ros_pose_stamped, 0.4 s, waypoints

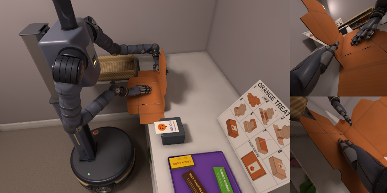R 335 89 757, 29 15 -94, 84 43 33, 29, tips 55 103 75, 27 142 98, 5 153 102, -18 144 99, -40 123 85. L 486 259 814, -7 -44 -90, -24 88 -41, 29, tips 57 -104 74, 24 -142 99, 4 -153 102, -18 -145 98, -40 -121 87. Base. Camera 344 -847 1602, 3 74 -67, 100 -7 -3
right_pose: {position: {x: 0.3347, y: 0.0892, z: 0.7573}, orientation: {x: 0.515, y: 0.841, z: 0.141, w: 0.088}}
right_gripper: {position: 0.0292}
right_thumb: {thumb_x: 0.0554, thumb_y: 0.1034, thumb_z: 0.0749}
right_index: {index_x: 0.0270, index_y: 0.1423, index_z: 0.0977}
right_middle: {middle_x: 0.0045, middle_y: 0.1530, middle_z: 0.1022}
right_ring: {ring_x: -0.0175, ring_y: 0.1436, ring_z: 0.0987}
right_little: {little_x: -0.0403, little_y: 0.1234, little_z: 0.0849}
left_pose: {position: {x: 0.4859, y: 0.2593, z: 0.8136}, orientation: {x: 0.108, y: -0.968, z: 0.219, w: 0.063}}
left_gripper: {position: 0.0292}
left_thumb: {thumb_x: 0.0571, thumb_y: -0.1036, thumb_z: 0.0741}
left_index: {index_x: 0.0241, index_y: -0.1422, index_z: 0.0987}
left_middle: {middle_x: 0.0045, middle_y: -0.1533, middle_z: 0.1023}
left_ring: {ring_x: -0.0180, ring_y: -0.1449, ring_z: 0.0976}
left_little: {little_x: -0.0399, little_y: -0.1213, little_z: 0.0873}
base: {forward: 0.0000, left: 0.0000, turn_left: 0.000}

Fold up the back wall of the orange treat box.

right_pose: {position: {x: 0.3325, y: 0.0869, z: 0.7504}, orientation: {x: 0.518, y: 0.843, z: 0.120, w: 0.076}}
right_gripper: {position: 0.0147}
right_thumb: {thumb_x: 0.0553, thumb_y: 0.1034, thumb_z: 0.0741}
right_index: {index_x: 0.0262, index_y: 0.1404, index_z: 0.0997}
right_middle: {middle_x: 0.0055, middle_y: 0.1453, middle_z: 0.1106}
right_ring: {ring_x: -0.0183, ring_y: 0.1399, ring_z: 0.1027}
right_little: {little_x: -0.0406, little_y: 0.1242, little_z: 0.0843}
left_pose: {position: {x: 0.4410, y: 0.2573, z: 0.7926}, orientation: {x: 0.145, y: -0.966, z: 0.215, w: -0.019}}
left_thumb: {thumb_x: 0.0555, thumb_y: -0.1039, thumb_z: 0.0745}
left_index: {index_x: 0.0301, index_y: -0.1446, index_z: 0.0931}
left_middle: {middle_x: 0.0039, middle_y: -0.1538, middle_z: 0.1014}
left_ring: {ring_x: -0.0180, ring_y: -0.1450, ring_z: 0.0974}
left_little: {little_x: -0.0404, little_y: -0.1233, little_z: 0.0845}
base: {forward: 0.0002, left: 0.0000, turn_left: -0.001}
